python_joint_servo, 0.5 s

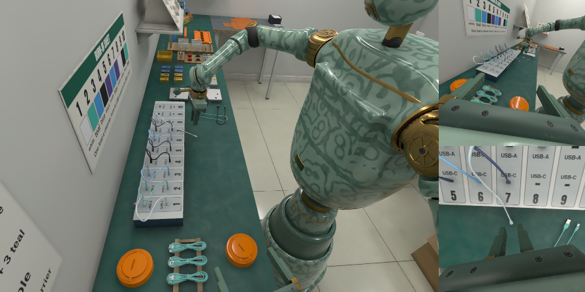R joints 82 63 -101 98 97 -74 47, 464 -359 98, 11 2 -99, 22 -98 0, 23. L joints 3 52 4 94 157 -92 123, 408 312 227, 22 -95 -21, -97 -23 -1, 110. Torso joints 381. Base. Camera 532 495 717, -17 -73 -66, -99 15 9
right.servo_j([1.425, 1.091, -1.768, 1.712, 1.701, -1.283, 0.828])
right.gripper.move(0.023)
left.servo_j([0.047, 0.911, 0.074, 1.639, 2.739, -1.612, 2.151])
left.gripper.move(0.110)
torso.move(0.381)
base.move(0.000, 0.000, 0.000)

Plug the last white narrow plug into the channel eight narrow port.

right.servo_j([1.412, 1.035, -1.824, 1.649, 1.724, -1.244, 0.775])
left.servo_j([0.048, 0.911, 0.073, 1.638, 2.740, -1.613, 2.151])
